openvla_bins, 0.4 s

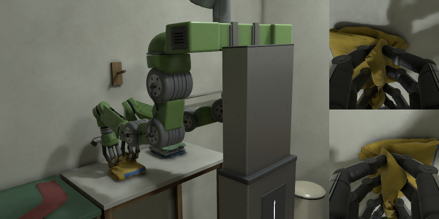R -171 239 1507, -3 99 10, 59 10 -80, 0, tips 19 -2 140, 18 13 146, -18 10 145, -18 -7 143. L -243 251 1457, 16 96 24, -60 -10 80, 0, tips 19 4 141, 18 -11 146, -18 -9 144, -18 7 143. Base. Camera 579, -4 -98 -20

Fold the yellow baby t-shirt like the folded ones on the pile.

141 110 108 128 127 128 0 128 128 128 128 128 128 128 128 128 128 128 128 141 110 108 128 128 128 0 128 128 128 128 128 128 128 128 128 128 128 128 128 128 128
